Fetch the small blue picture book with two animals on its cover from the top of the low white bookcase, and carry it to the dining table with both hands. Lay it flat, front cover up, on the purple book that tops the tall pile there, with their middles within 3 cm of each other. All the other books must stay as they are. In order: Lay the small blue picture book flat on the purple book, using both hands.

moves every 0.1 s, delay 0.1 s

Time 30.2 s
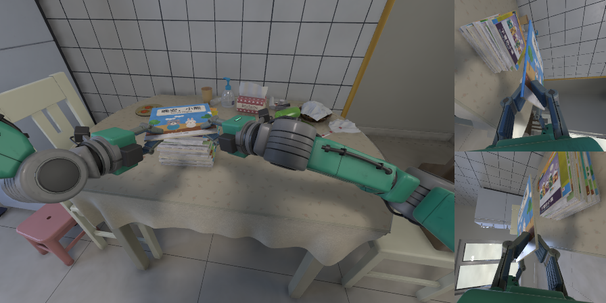C538 R489559350429525566518597482005e608578313 L460559344539526588509403524005e406475262

R501498499 B536547466
B534543468
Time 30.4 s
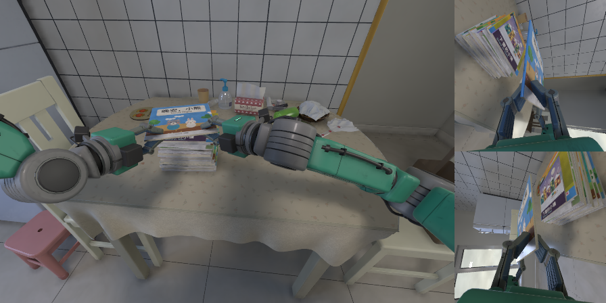C538 R490559350429525566518597482005e608578313 L460559344539525588509403524005e406475262

B530539471
B527535474
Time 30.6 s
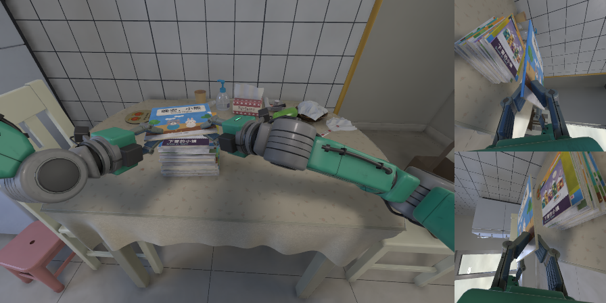C538 R490559350429525566518597482005e608578313 L461559344539525588509403524005e406475263

B523532477
B520527481
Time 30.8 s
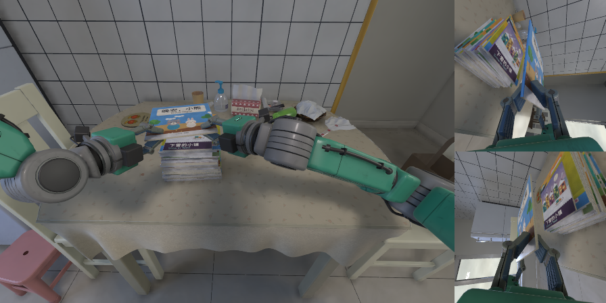C538 R490559350429525566518597482005e608578313 L461559344539526588509403524005e406475263

B517523484
B513517488
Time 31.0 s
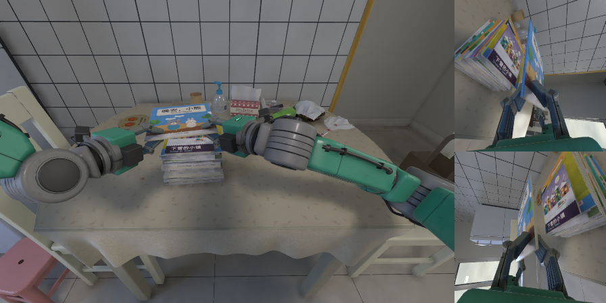C538 R490559350429525566518597482005e607578313 L461559344539525588509403524005e405475264

B509512491
B505507495
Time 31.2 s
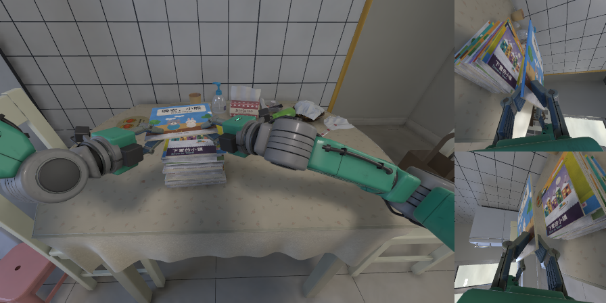C538 R490559350429525566518597482005e607578313 L461560344539526588509403524005e405475264

hold
hold
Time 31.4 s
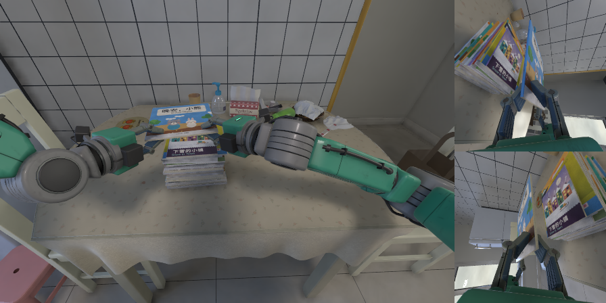C538 R490559350429525566518597482005e607578313 L461559344539526588509403524005e405475265

hold
hold
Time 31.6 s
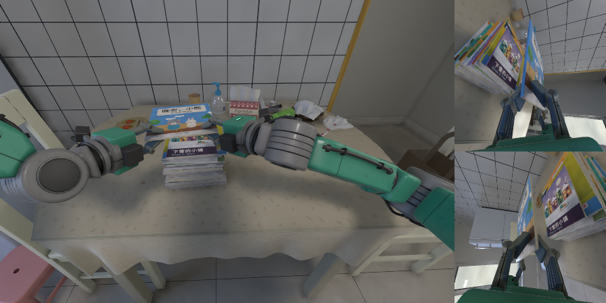C538 R490559350429525566518597482005e606578313 L461559344539526588509403524005e404475265

hold
R502508503 L502508503500500500500
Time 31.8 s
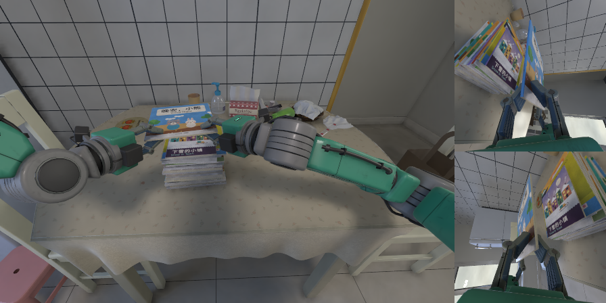C538 R489559350429525566518597482005e606578313 L460559344539526588509403524005e403475265

R504518506 L504518506
R505529508 L505529508
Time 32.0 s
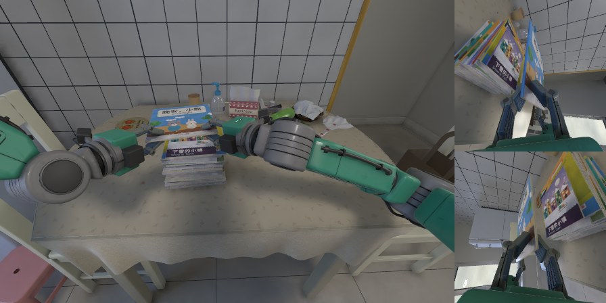C538 R490562351429525566518597482005e606579313 L461562345539526588508403524005e403476266

R504533506e499540476 L505533507
R502537503e483568459 L503537504
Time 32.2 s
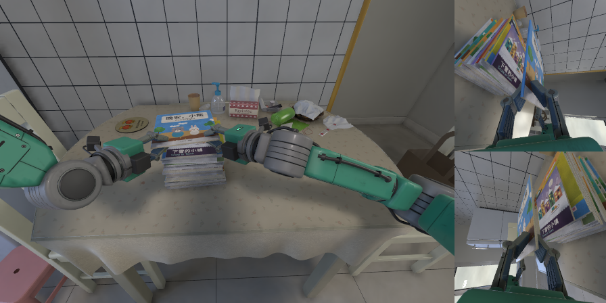C538 R491568353429525566518597482005e608581310 L462568347539526588508403524005e404481271

R501539501e471579445 L502539501
R500535500e471564447 L501535500
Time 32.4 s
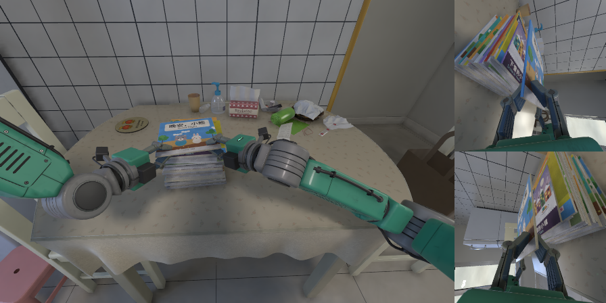C538 R491576354429526565518597482005e605594303 L462576348540526588508403524005e405487276

R500528500e477543458 L500528500
R500519499e484526472 L500519499
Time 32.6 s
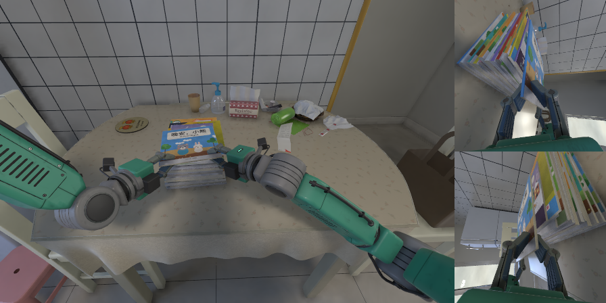C538 R492583354429525565518597482005e600608292 L463584348540525588508403524005e406493281

R500512499500501500523e490515483 L500512499500500501523
R500506499e494508491 L500506499
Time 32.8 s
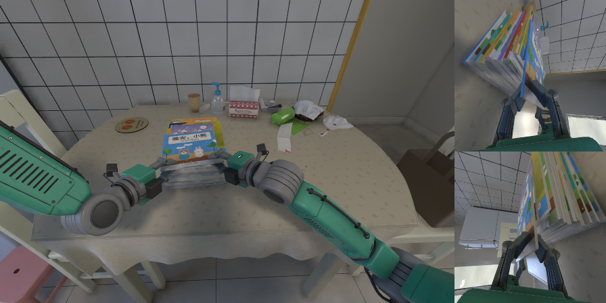C538 R492587354429525566518597483005e597613285 L463587348540525588509403524005e406497284

R500502499
hold
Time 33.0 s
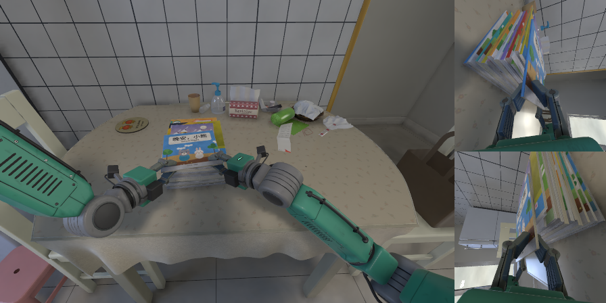C538 R492588354429525566518597483005e595615283 L463589348539525588510403524017e407499285

hold
hold
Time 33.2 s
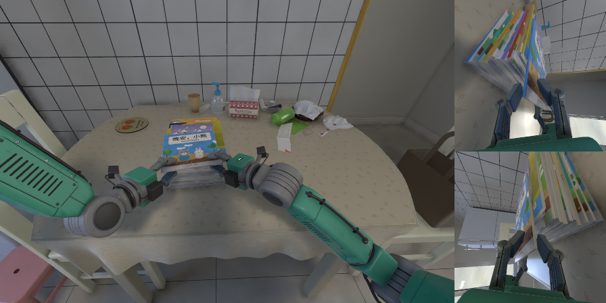C538 R492589354429525566518597482029e595615283 L463589348539526588509403524029e407499285

L499498498
R502498494e499503495 L500497491
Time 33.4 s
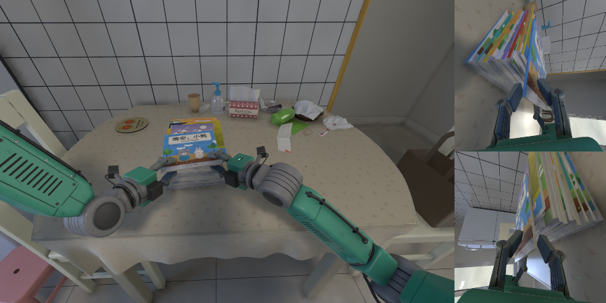C538 R492589354429525566518597482029e595615283 L463589348539526588509403524029e407499285

R505498487e497509486 L501496480
R510497481e501510482 L502492474496499501500
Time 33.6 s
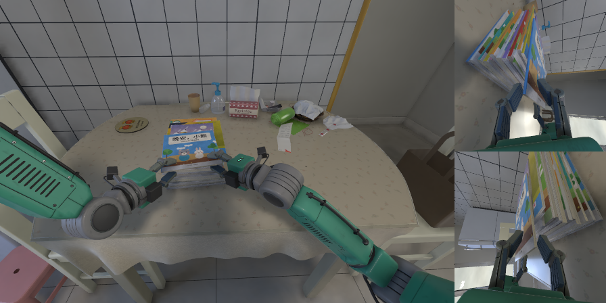C538 R492589353429525566518597482029e595616282 L463589346539526588509403524029e407498284

R514495479500500500517 L502488474491499504496
R517493482e519498492 L503484481487500506500
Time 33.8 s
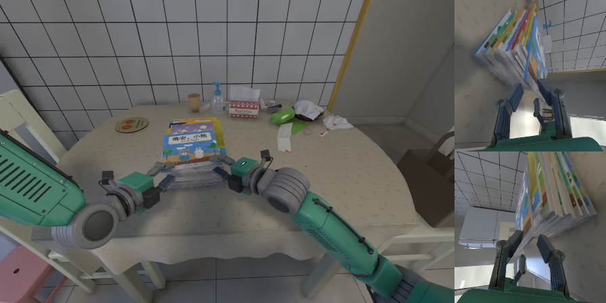C538 R496588348429525566518597482029e597618277 L463586340538532587511405530029e408492281

R520492486500500500538e526492498 L504482490484501507482
R522491489e532487503 L504480500483500508500
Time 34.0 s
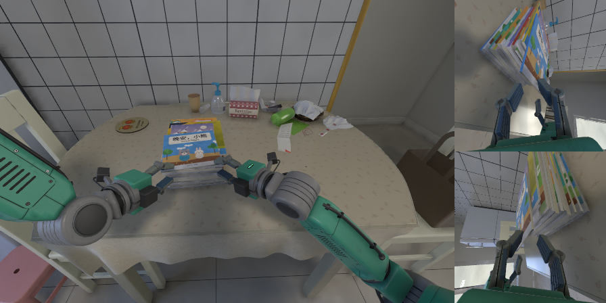C538 R498587346429525566518597482029e599618276 L464584337537540584515408537029e409488279

R524490492500500500540e537482506 L505479509483500508471
R527488495500500500540e542475508 L506480517483500508500
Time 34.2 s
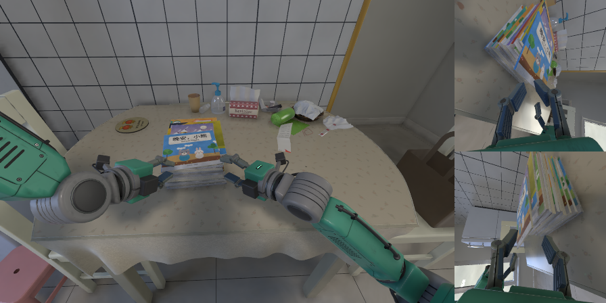C538 R503585344429525566518597482059e605616276 L464580338534552578520414548006e413479273

R529487498500500500523e545468509 L507482525483500507500
R524490500e537472506 L508486532483500507500
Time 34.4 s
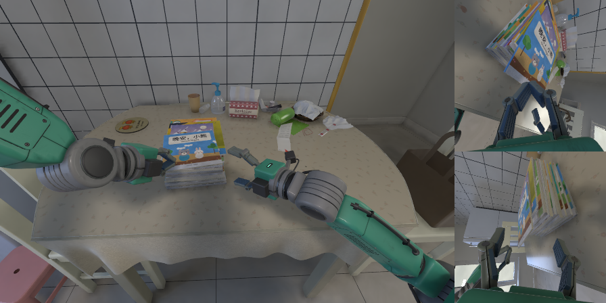C538 R509583343429525566518597482092e613611278 L466577343531562572524422557000e418473268

R515493501e523482504 L509489537483500507500
R506496500 L509494541483500508500
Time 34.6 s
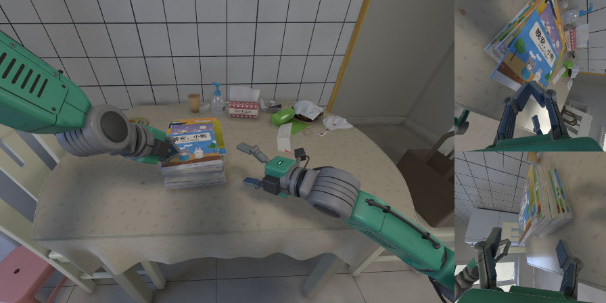C538 R513582343429525566518597482092e621605279 L467574350528572564528430566000e425470266

L509499542484500508500
L509505540484500507500
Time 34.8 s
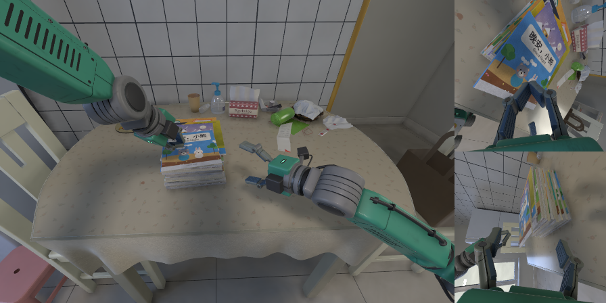C538 R514581343429525566518597482092e624603279 L469573359524580554532441574000e433471268

L509509536484499507500e529539531
L506511525486500507500e518538529
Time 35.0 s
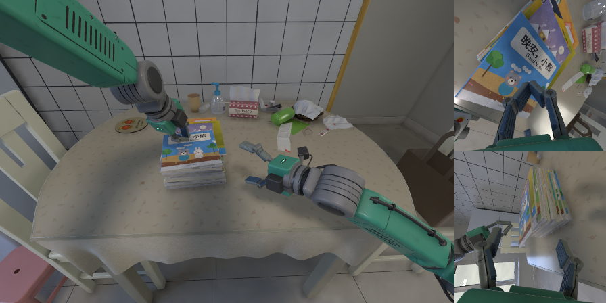C538 R514581343429525566518597482092e623603279 L471575367520587545534451580000e441477273

L503510513489500506500e508531522
L500506504493500503500
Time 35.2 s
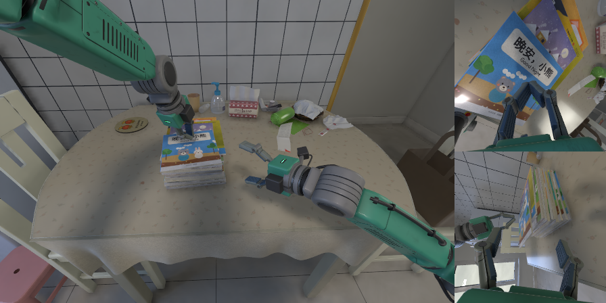C538 R514581343429525566518597482092e623603279 L473577372515592535537462585000e445485278

hold
hold
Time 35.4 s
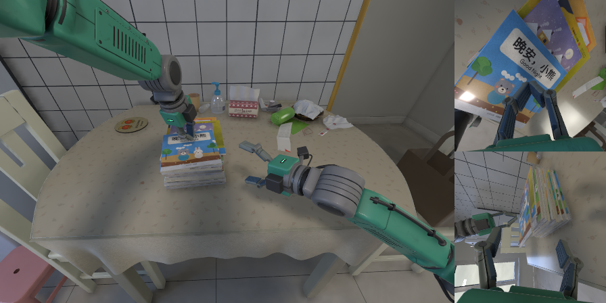C538 R514581343429525566518597482092e623603279 L473579372514594531537466586000e446489281

hold
L498507498e497506505
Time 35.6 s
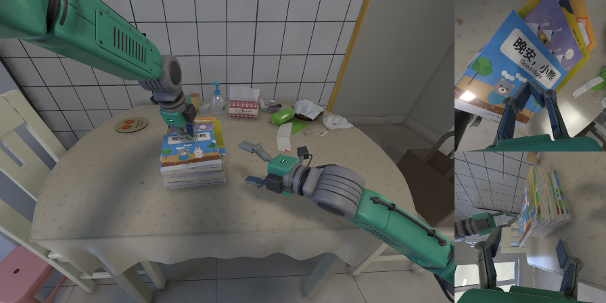C538 R514581343429525566518597482092e623603279 L473579372514594531537466586000e446489282

L498515498e494510508
L498517498e495512509
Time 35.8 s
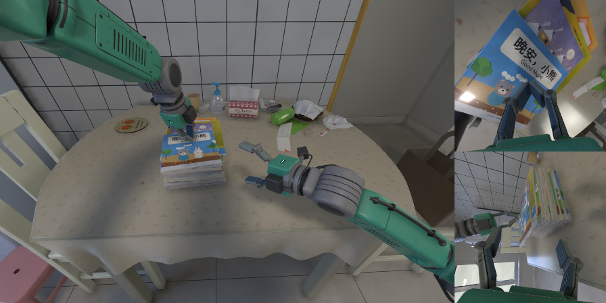C538 R514581343429525566518597482092e623603279 L473581372514594531537466586000e445489282

L498512500e498510506
L499505504e500511507
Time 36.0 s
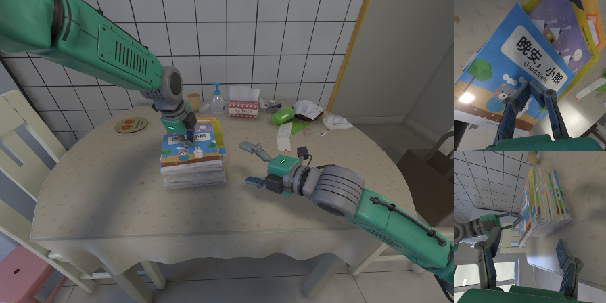C538 R514581343429525566518597482092e623603279 L473585372514594532537466586000e444492284

L498501509e500515510
L497501517e500521512
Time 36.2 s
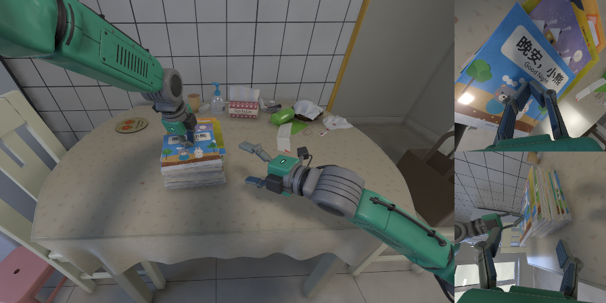C538 R514581343429525566518597482092e623603279 L472585374514594532537465586000e444493285

L496501523e500526514
L497501525e501531515
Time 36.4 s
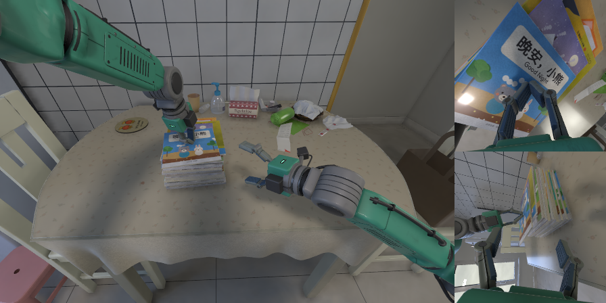C538 R514581343429525566518597482092e623603279 L472585378514594531537466586000e443495286

L497501525e501533515
L497501520
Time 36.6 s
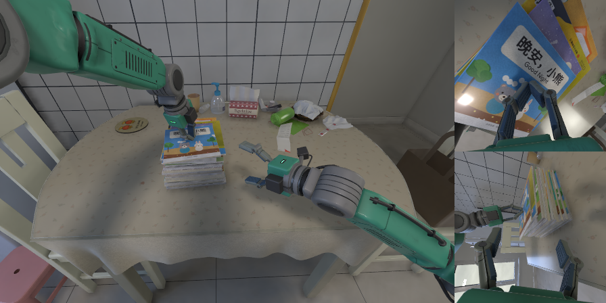C538 R514581343429525566518597482092e623603279 L472585383514594531537466586000e443500289

L497499515
L497491506502500500500
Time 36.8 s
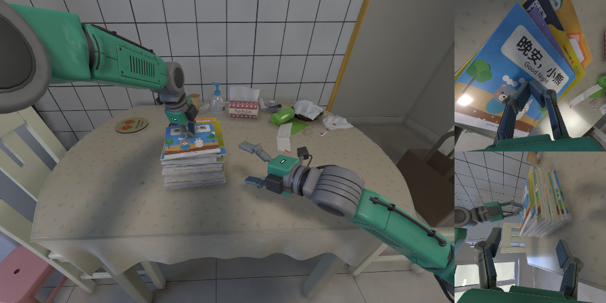C538 R514581343429525566518597482092e623603279 L471585387514594531537466586000e443506291

L497481497503500499540
L493467485504500499500
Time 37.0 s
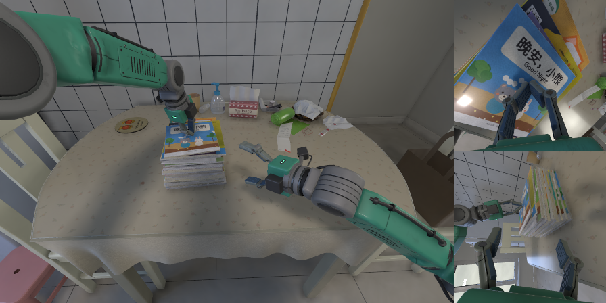C538 R514581343429525566518597482092e623603279 L471582388514593533537464586000e443505290

L488462473505500498540
L483464465505500498540
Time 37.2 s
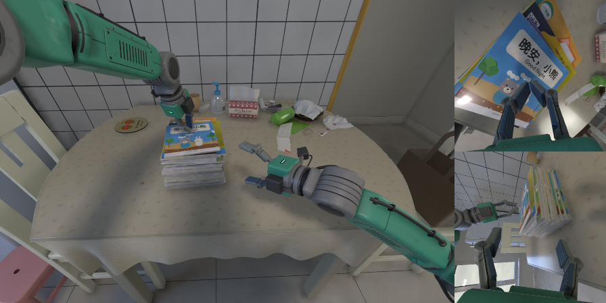C538 R514581343429525566518597482092e623603279 L469577385514593535537462585013e442500288

L481470460504500498540
L480476458503500498540
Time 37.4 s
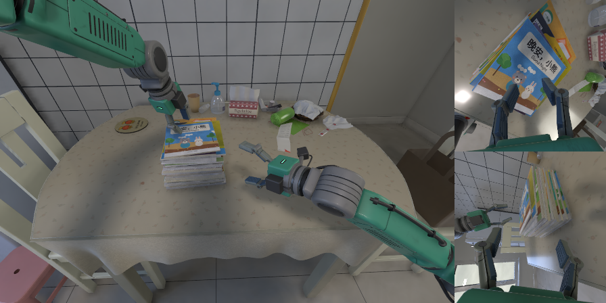C538 R514581343429525566518597482092e623603279 L466570377516591539536458583047e439488282

L480480458502500499536
L482485462501500499500
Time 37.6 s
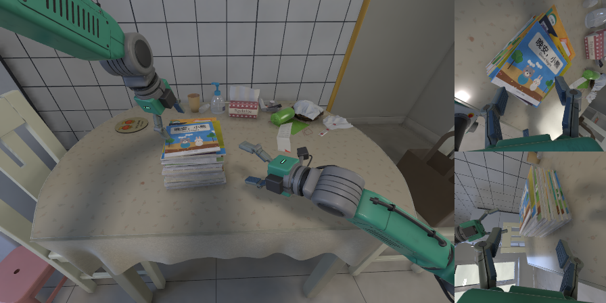C538 R514581343429525566518597482092e623603279 L462565369517590541535456582091e435479275

L486489470501500499500
L492494483
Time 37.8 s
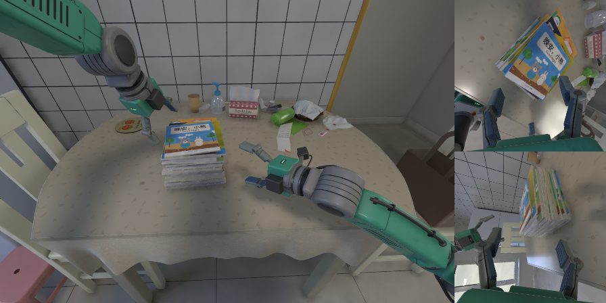C538 R514581343429525566518597482092e623603279 L458563362517589542535454582092e432472269

L497497494
hold
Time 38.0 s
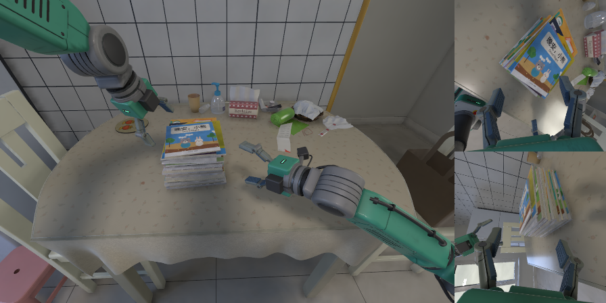C538 R514581343429525566518597482092e624603279 L457562359518589543535454582092e430469265

hold
hold
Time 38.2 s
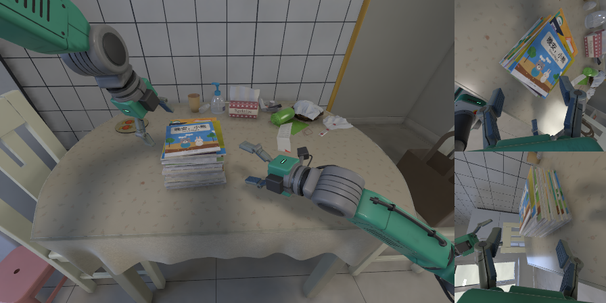C538 R514581343429525566518597482092e624603279 L457562359518589542535454582093e430469265

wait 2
L498498499
hold
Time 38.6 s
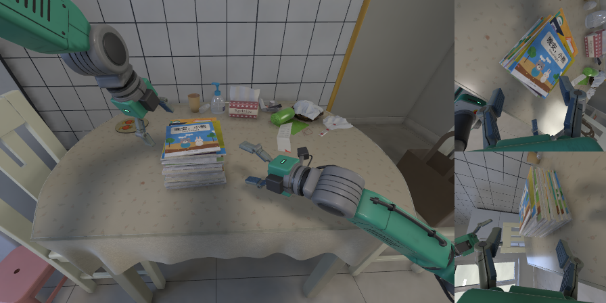C538 R514581343429525566518597482092e624603279 L457562359518589542535454582092e430469265

hold
hold
